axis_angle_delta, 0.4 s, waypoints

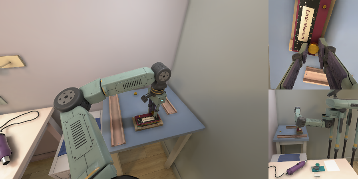R 581 -212 61, 0 0 -100, 97 24 0, 23. Base. Camera 241 -20 499, 78 -18 -60, -23 -97 0

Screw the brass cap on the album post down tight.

position: 0.1 0.0 0.0; rotation: 0.01 0.05 1.00 3.3; gripper: 3.3
base: 0.1 0.0 0.0
